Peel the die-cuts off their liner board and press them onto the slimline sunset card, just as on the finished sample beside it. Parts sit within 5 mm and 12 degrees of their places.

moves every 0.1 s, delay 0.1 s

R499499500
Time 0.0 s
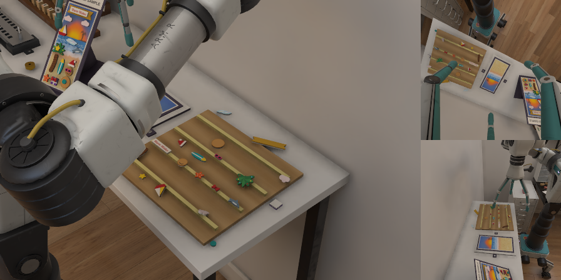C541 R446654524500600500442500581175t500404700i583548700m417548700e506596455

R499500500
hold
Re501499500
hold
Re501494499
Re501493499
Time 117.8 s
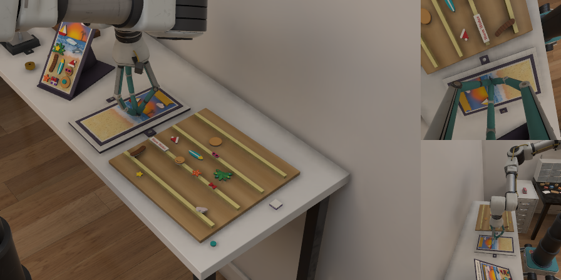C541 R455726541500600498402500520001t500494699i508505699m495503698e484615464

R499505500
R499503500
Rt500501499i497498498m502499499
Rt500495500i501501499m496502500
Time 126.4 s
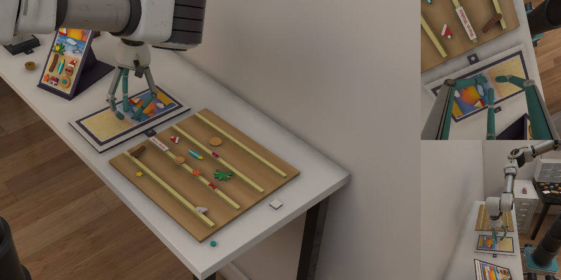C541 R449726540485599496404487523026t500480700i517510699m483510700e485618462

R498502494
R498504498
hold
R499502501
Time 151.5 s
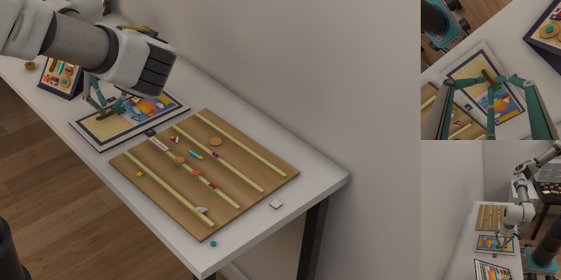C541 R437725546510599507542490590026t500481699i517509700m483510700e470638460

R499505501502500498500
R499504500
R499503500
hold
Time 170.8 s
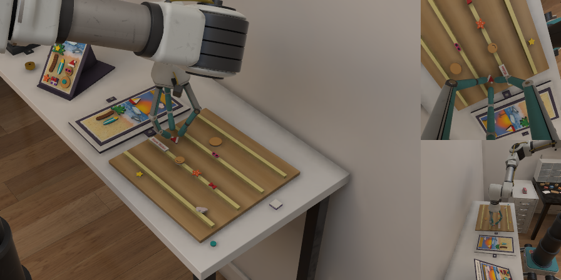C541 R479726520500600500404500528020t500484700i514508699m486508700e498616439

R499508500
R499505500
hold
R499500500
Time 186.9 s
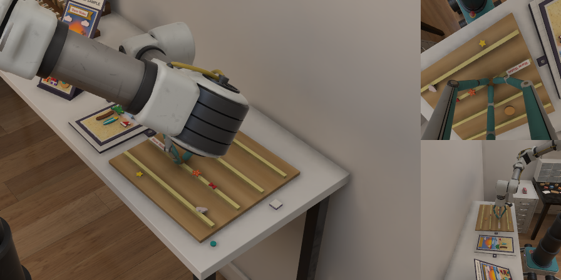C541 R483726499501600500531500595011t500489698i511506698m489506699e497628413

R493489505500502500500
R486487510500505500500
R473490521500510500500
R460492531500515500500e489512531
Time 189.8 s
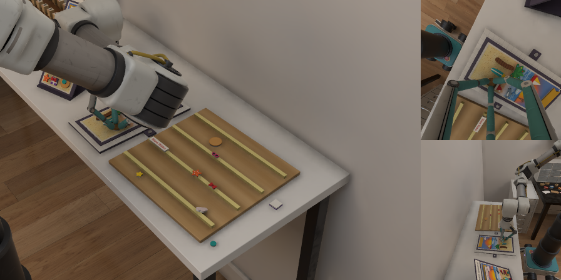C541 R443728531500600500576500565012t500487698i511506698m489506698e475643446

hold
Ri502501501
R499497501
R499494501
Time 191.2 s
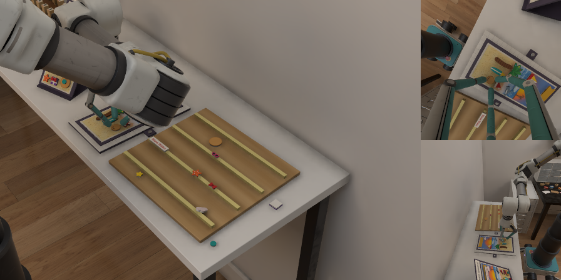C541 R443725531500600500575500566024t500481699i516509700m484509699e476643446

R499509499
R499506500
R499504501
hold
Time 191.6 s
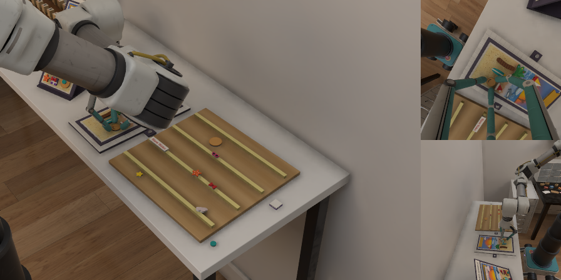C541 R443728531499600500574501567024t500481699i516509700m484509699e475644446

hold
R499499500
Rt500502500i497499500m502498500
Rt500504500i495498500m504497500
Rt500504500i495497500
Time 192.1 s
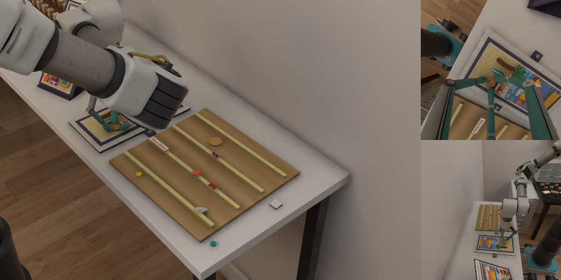C541 R443728531499600500574501567022t500482699i515509700m485509699e475644446

Rt500504500i499499500m501500500
Rt500503499i495497498m505497498
Ri494497498m506497498
Rt500504499i493496498m507496498
Rm505497499
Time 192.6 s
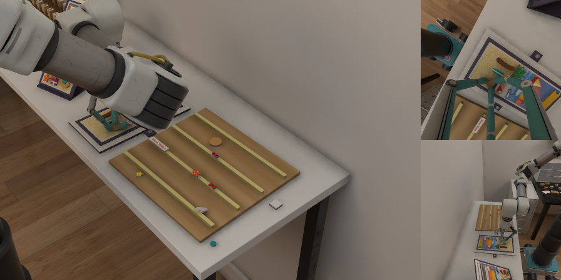C541 R443728531499600500574501567013t500486699i511506699m490506698e475644446

hold
hold
hold
hold
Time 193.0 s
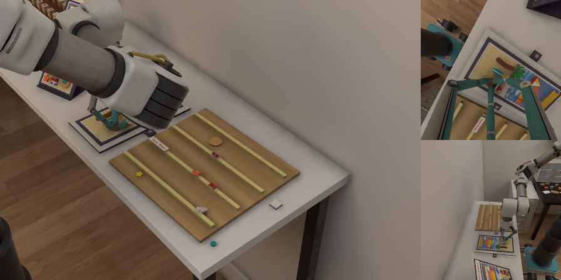C541 R443728531499600500574501567011t500488699i510505699m490506699e475644446

R498500500500499500500
R498500500500494500500
R498499500500489499500
R499500500500485499500e506491505
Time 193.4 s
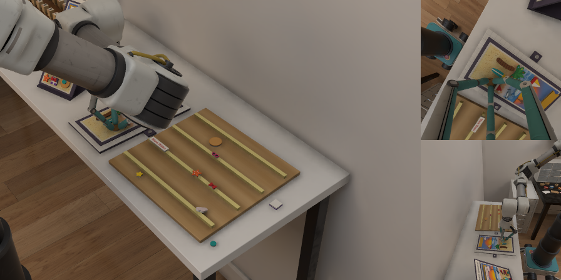C541 R443728531499600500571500571011t500488699i509506699m490505699e476643446

R499500501499484499500
R499501501499488500500
hold
hold
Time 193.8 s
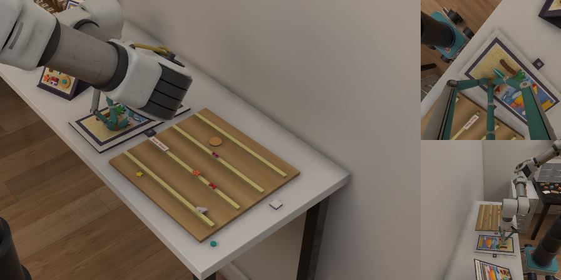C541 R443728531500600499560501580011t500487699i509506699m490505699e477641448

Rt500502499
Rt500500499i500499499m501501499
Rt500497500i504501500m497503500
Rt500495501i507503501m495504501
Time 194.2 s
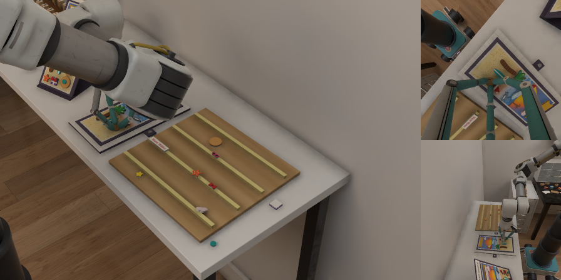C541 R443728531500600499560501580011t500486698i509506698m490505698e477640448

Ri508503501m494504501
Rt500494502i505502501
hold
R498498500t500494502
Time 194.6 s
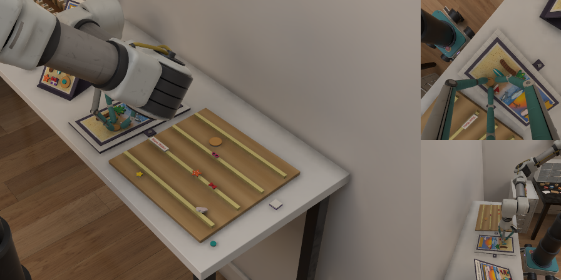C541 R443728531500600499559501580023t500482700i516509700m485508699e477640448

R499496500m499502501
R499491500t500501500m500501501
R499489500t500502499i499500500
Rm500499500
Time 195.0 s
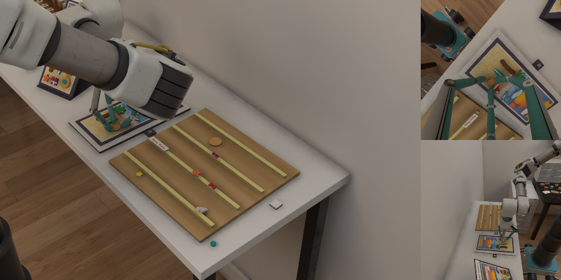C541 R443726531500600499560501580025t500481700i516509700m484510700e478640448

hold
hold
hold
hold
R493498497499500504500t500499500i501501500m499501500
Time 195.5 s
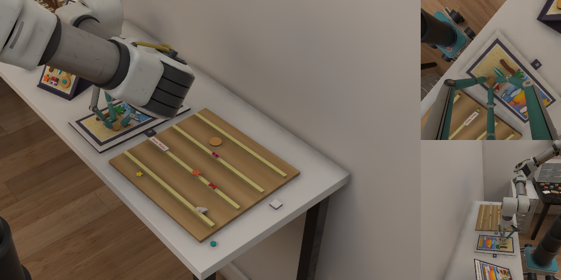C541 R443725531500600499560501580024t500481700i516509700m484509700e478640448

R488498493497500508500
R484499490496500511500
R484500489495500512500
R488503492
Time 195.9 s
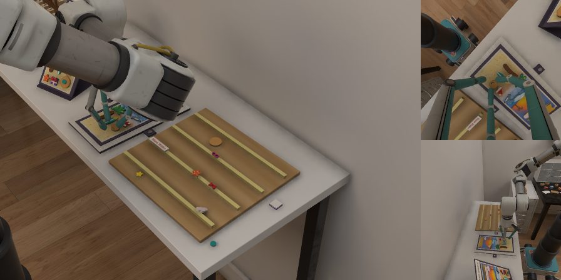C541 R439725528490599496559509580026t500480700i517510700m483510700e478641446

R493506496
R496506498499500502500
R498504500
R499502501
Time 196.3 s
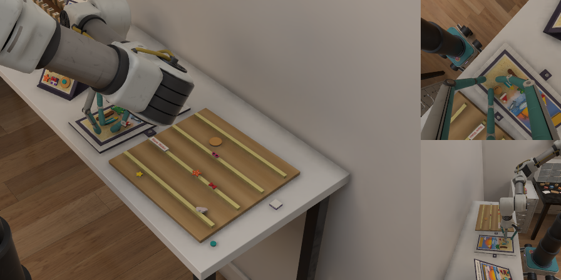C541 R437727527485599494559514580026t500480700i517510700m483510700e477642446

R499501502
R500500503
R500500503
hold
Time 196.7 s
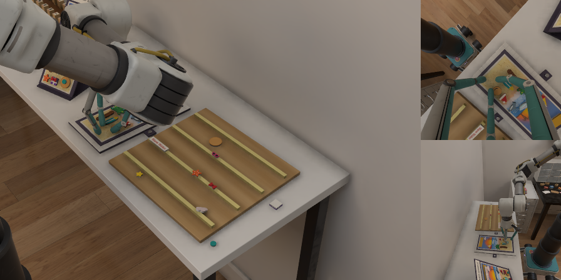C541 R437727528485599494559514580026t500480700i517510700m483509700e477642447

R499498501
R498494499m501501500
R499489498500500499500
R504490502502500495500
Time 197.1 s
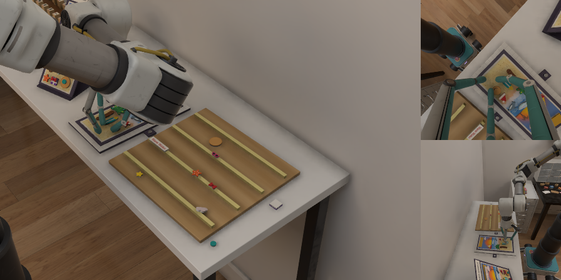C541 R437726528485599494559514580026t500480700i517510700m483510700e477641446

R510494507504500490500
R513498509505500488500
R512500510504500489500
R508500507503500492500
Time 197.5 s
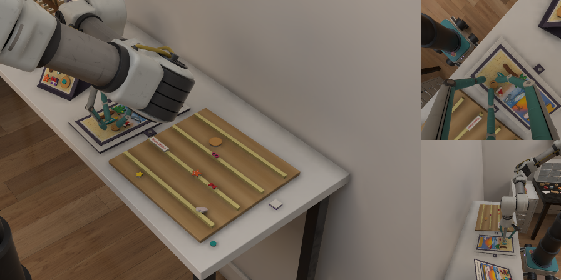C541 R441725530496600498560504580026t500480700i517510700m484510700e478640447

R504500504
hold
hold
hold
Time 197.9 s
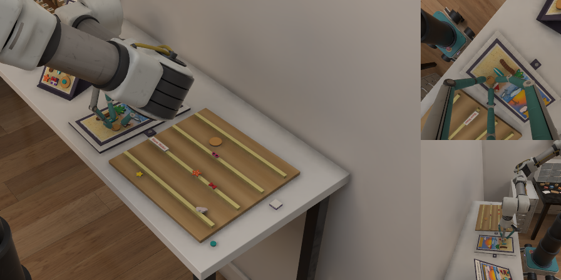C541 R443725531500600500560500580026t500480700i517510700m484510700e477640448

R507495498t500498500i503501500m497501500
R518491496500499500500t500496500i504502500m496502500e513491493
R538489491e522485485
R556490487500498500500
R570493484499498500500
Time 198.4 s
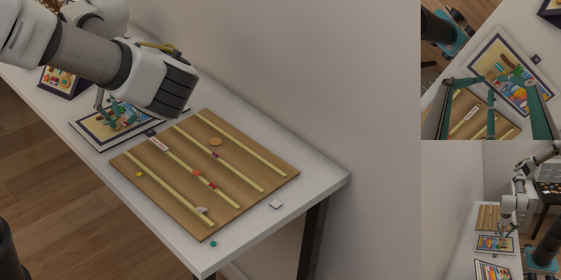C541 R450723530500600500559500581034t500477700i520512700m480512700e483637444

R577495482499498500500
R580497482499498500500
R581499481500498500500
R580499482500498500500e520481479
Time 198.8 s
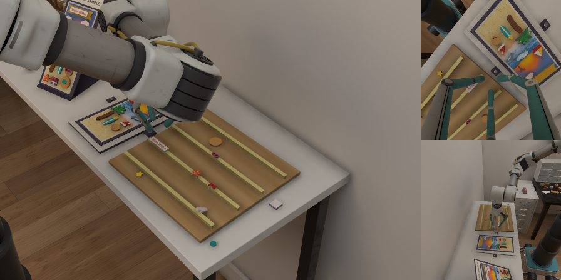C541 R475722524500600499557501582035t500476700i520512700m480512700e491631435

R576501482500498500500
R561501486
R543502490
R524501495500499499500
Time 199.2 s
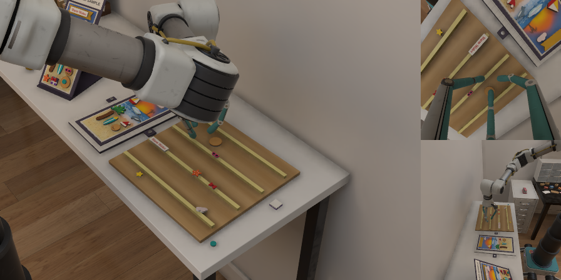C541 R498723519499600499555501583035t500476700i520512700m480512700e495627430

hold
hold
hold
hold
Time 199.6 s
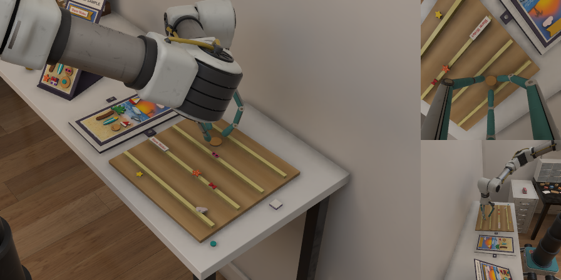C541 R503723518500600499555501584035t500476700i520512700m480512700e495626430

R500506500500499500500
R502513500
R501516499501499501500
R501513500
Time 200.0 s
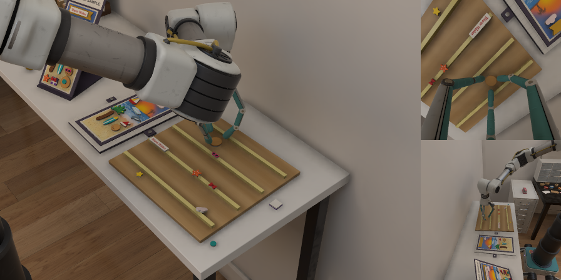C541 R503726518499600499554501584035t500476700i520512700m480512700e495628431

R499508499
R499504500
hold
hold
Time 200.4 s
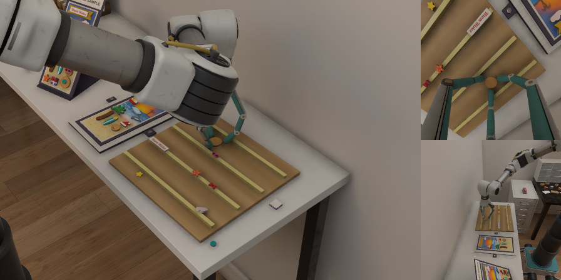C541 R503728518499600500554501584035t500476700i520512700m480512700e494629430

hold
Rt500505500i495497500m504497500
hold
Rt500505500i495497500m504497500
Rt500501500i499500500m505497500
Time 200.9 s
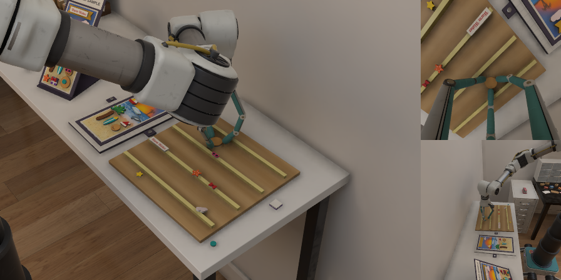C541 R503728518499600500554501584027t500480700i517510700m482510700e494629430

Rt500506498i493496497m507496497
Rt500508497i490494496m510495496
Rt500508497i489493496
R498500500i491495498m508496498
Rt500505499i491495498m508496498
Rt500506498i490494497m510495497
Rt500508498i488493496m511494496
Rt500509497i487493495m513493495
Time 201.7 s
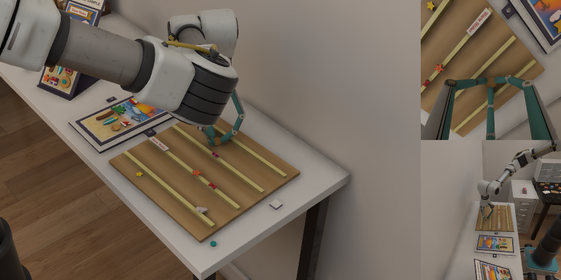C541 R503728518499600500554501584018t500485698i513508699m486508698e494629430

Rt500510497i486492495m514493495
R498499499t500511497i484491494m516492495
R498496499t500512496i483490493m517491494
R498492500
R497489500
R492486502500501499500
R482486502
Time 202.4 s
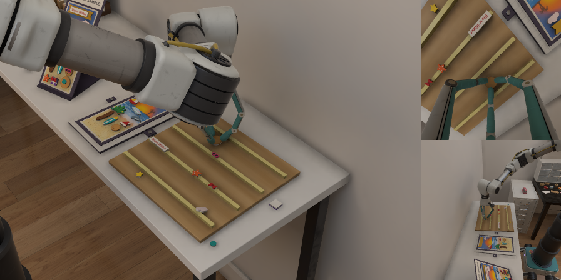C541 R503726518499600500554501584018t500485698i514508699m486508699e495628430

R464487505499503499500e499500502
R446489507499504500500e496504505
R432492509499505500500e492509510
R426494510499506500500
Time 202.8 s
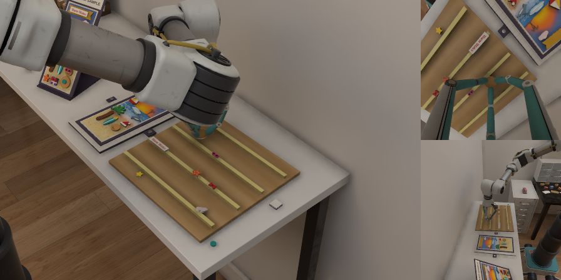C541 R489722520500600499557501582018t500485698i514508699m486508699e494629431

R423497510499506500500
R423498510499506500500
R422499510499506500500
R423499510499506500500
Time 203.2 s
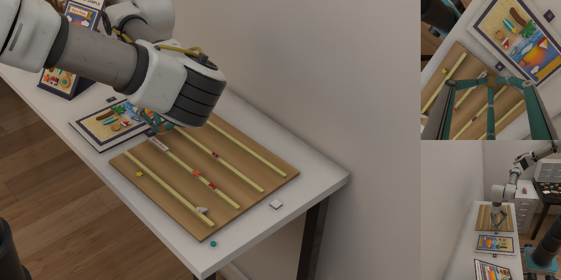C541 R465722523500600498563502578018t500485698i514508699m486508699e488635437

R424501510500506499500e474518524
R428503509500505499500
R441505507500504500500
R457505506500503500500
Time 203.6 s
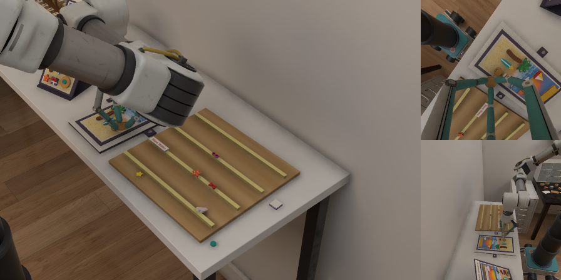C541 R442723526500600498567501574018t500485698i514508699m486508699e479640444

R475504503
hold
hold
R498499500
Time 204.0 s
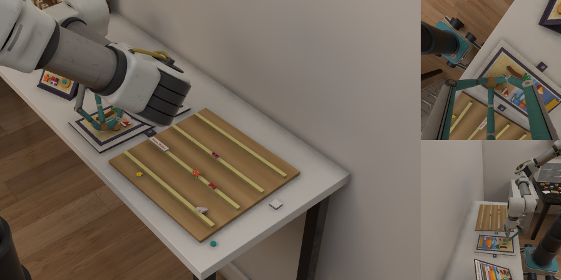C541 R436724526500600498568502573018t500485698i514508699m486508699e476642446

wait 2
R499502500500501500500
R500505500501502500500
R501507499
R501508499502502500500
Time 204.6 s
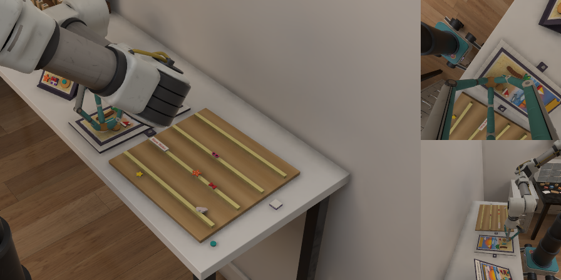C541 R436725526500600498569501572018t500485698i514508699m486508699e476643446

R500507500
R499507500
hold
R499503500
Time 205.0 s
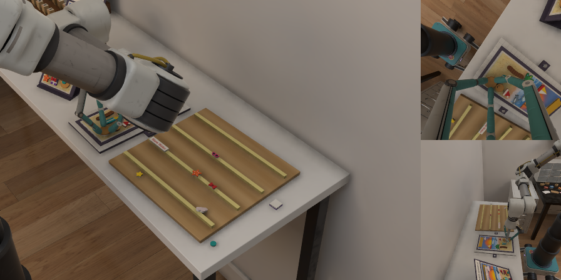C541 R437727526500600500570500571018t500485698i514508699m486508699e476644444

Rt500507497i488493495m512493495
Rt500499500i498499499m502499499
Rt500493502i505503501m495503501
Rt500492502i506504501m494504501
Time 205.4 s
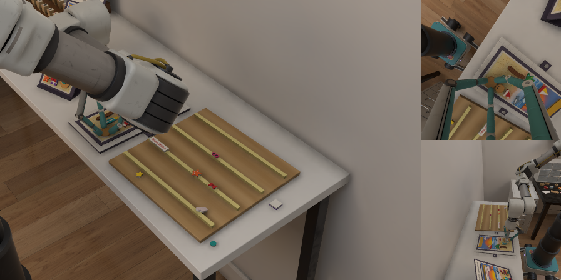C541 R437728526500600500570500571019t500485698i514507699m486508698e476644444

Ri507504501
Rt500498500i503502500
hold
hold
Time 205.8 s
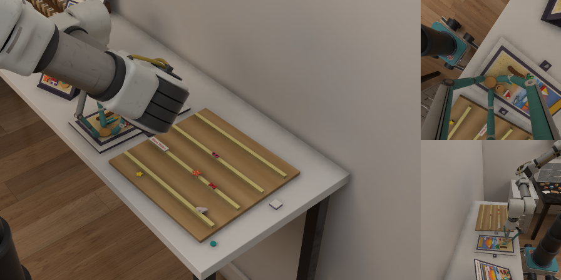C541 R437728526500600500570500571033t500477700i520512699m480511699e476644444

R498496500
R498494500
R499491501
R499490500
R499491500
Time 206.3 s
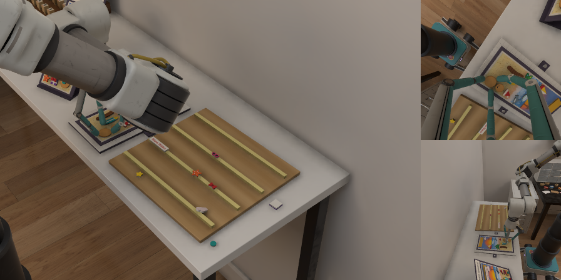C541 R437726526500600500570500571033t500477700i520512699m480511699e476644444

R499494500
hold
hold
hold
R494500501499500504500
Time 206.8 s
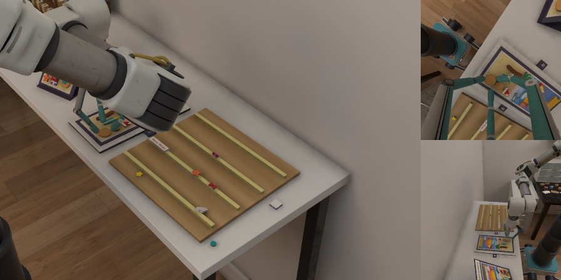C541 R437724526500600500570500571033t500477700i520512699m480511699e476643444

R489500502498500509500
R486500502497500512500
R486500502497500512500
R490502502497500509500
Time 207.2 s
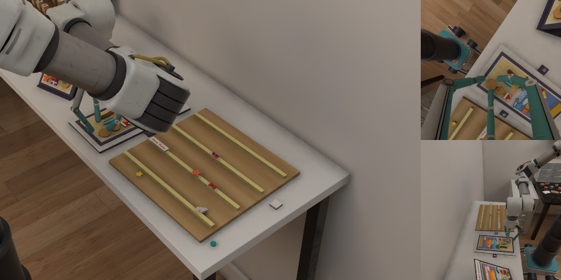C541 R433725527489599497570509571033t500478700i520512699m480511699e476644444

R493505501e499500502
R496505501e500499501
R498505500
hold
